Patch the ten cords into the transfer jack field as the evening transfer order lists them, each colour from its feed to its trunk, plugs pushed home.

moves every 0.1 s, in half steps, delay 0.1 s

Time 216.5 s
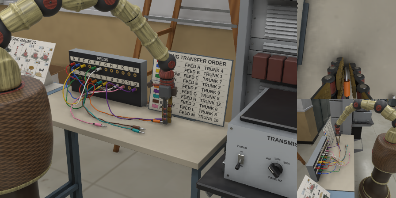C522 R519695683500600500469500405008e454550648

hold
hold
hold
hold
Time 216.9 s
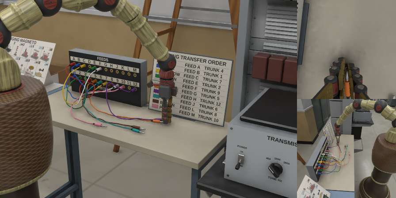C522 R519695683500600500469500405005e454550648

hold
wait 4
R493492494
R487488486
R480488474
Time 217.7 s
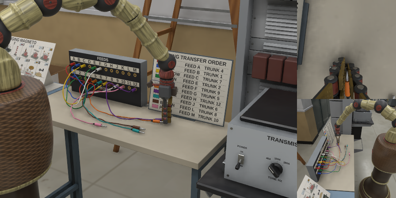C522 R519695683500600500469500405005e454550648

R472490462
R469494459
R470498461
R479502472
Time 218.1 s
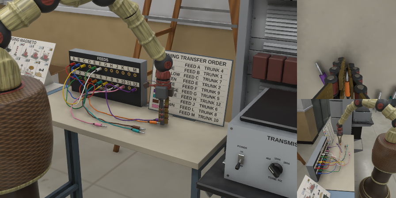C522 R515694676501600501469501405005e453544644

R488504483
hold
R495498498
R496496500
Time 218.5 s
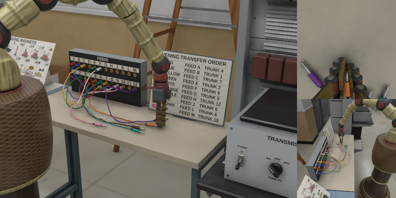C522 R512695672500600500469500405005e453543643

hold
hold
R497496499500500500516
hold
hold
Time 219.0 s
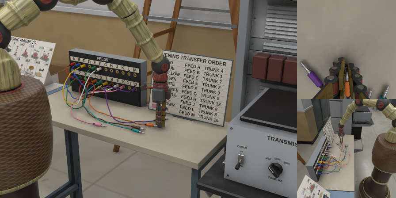C522 R512695672500600500469500405005e453543643

hold
hold
hold
R497492499
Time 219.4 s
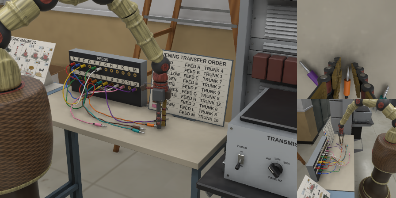C522 R512695672500600500469500405022e453543643

R497484499
R496468500
R494446501
R491426504
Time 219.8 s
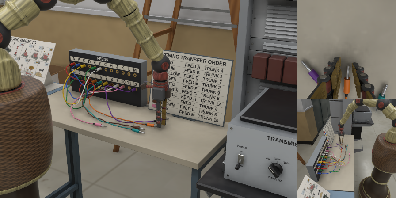C522 R512693672500600500469500405022e452541643

R486416504499500498500
R476418506498500496500
R467432510498502496500
R464452512498500496500
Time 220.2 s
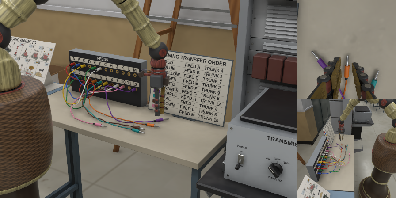C522 R509677673502600500469501405022e447528641

R467474510
R479484507
R488492503
hold
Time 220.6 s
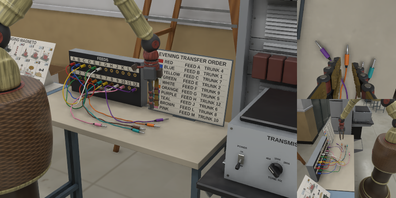C522 R503671675504600499469501405022e442521642

hold
hold
R494508501499502498500
R490524502499506498500
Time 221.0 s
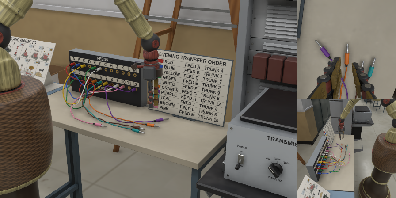C522 R503671675503600499469500405022e442521642

R484548503500508500500
R483562505500510500500
R478574505500510500500
R482572504499510498500
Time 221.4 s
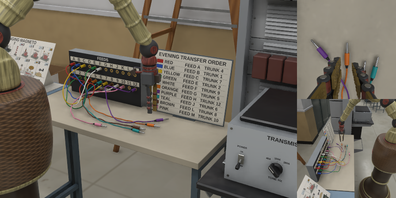C522 R501680676503600499464500407022e443527645

R487560501
R493546499
R496528500502500499500
R497514499
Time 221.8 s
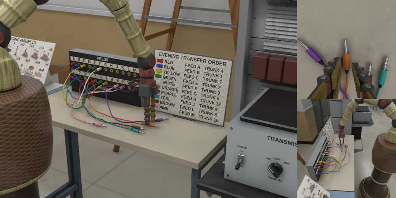C522 R499693677504600498460500408022e446536648

hold
hold
R497498499
hold
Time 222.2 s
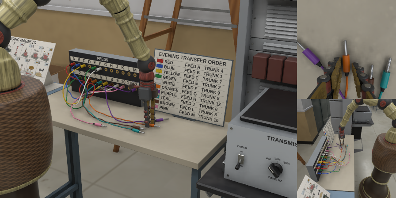C522 R499695677504600499460500408022e447538648

hold
hold
R497496499500500500478
R497498499
hold
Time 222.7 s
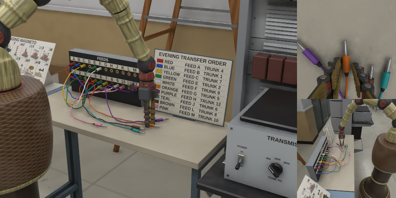C522 R499696677504600499460500408022e447538648

hold
hold
hold
hold
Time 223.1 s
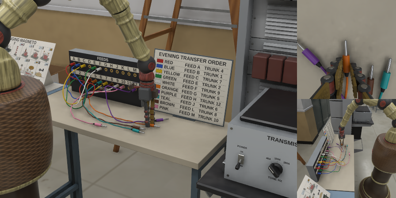C522 R499696677504600499460500408013e447539648

hold
R497490499
R497482499
R490466493500502500500
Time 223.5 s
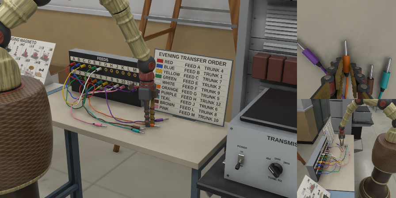C522 R499695677504600499460500408013e447538648

R480454485500506500500
R464450472500510500500
R447452460500514500500
R436454454500514500500
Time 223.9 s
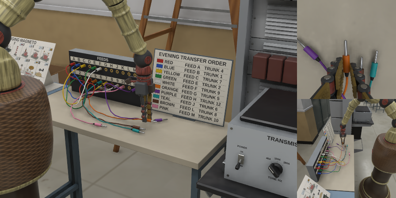C522 R494687673504600499456501410013e444530646

R431452456498512501500
R427448469498504501500
R422444482498494501500
R419438494499488503500
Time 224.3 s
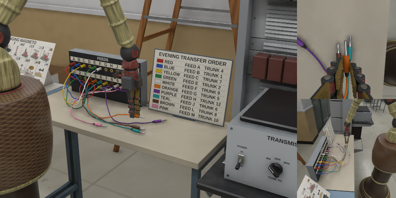C522 R480678665505600499451501413013e436517642

R416436502499484503500
R424440516499476503500
R430450531499468503500
R438464549499458503500
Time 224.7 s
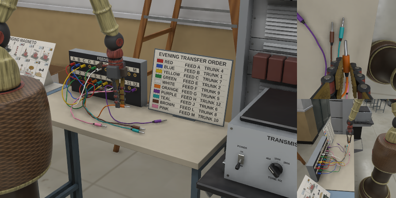C522 R464666667504600499463501407013e424504640

R445470564501452502500
R449474573501448502500
R452474576501448502500
R453474577500448500500
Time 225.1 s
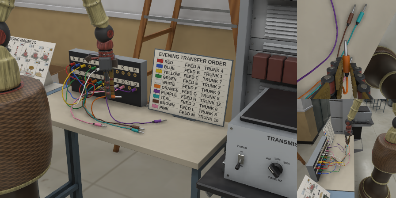C522 R453660680504600500495500400013e415499645

R456474578503448501500
R458474584503448501500
R462474587501448502500
R463474590501448502500
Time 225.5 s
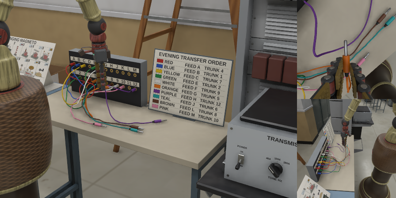C522 R444656697504600501532500405013e407498652

R467474593501448502500
R469474599503448501500
R470476601503450501500
R473476603503452501500
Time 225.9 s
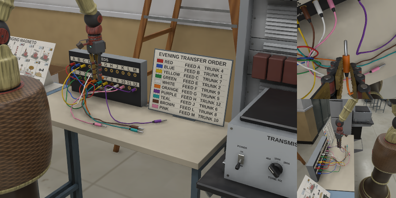C522 R438651717504600502564499423013e401499659

R476480604501456502500
R479492601503466501500
R482506593502478499500
R493520573502490499500
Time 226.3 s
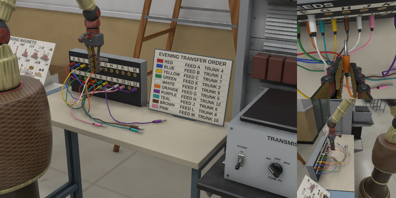C522 R433649738502600503582500443013e398504669

R502528549
R507526525503500501500
R507516510
hold
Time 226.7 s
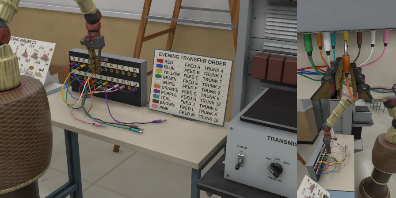C522 R433654749502600503584500446013e398513677

hold
hold
hold
hold
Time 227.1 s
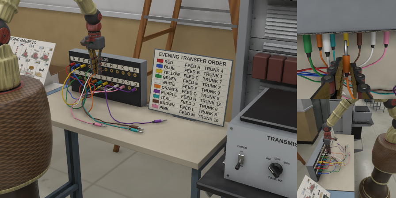C522 R433655749502600503584500446013e398513677

hold
hold
R505496496
hold
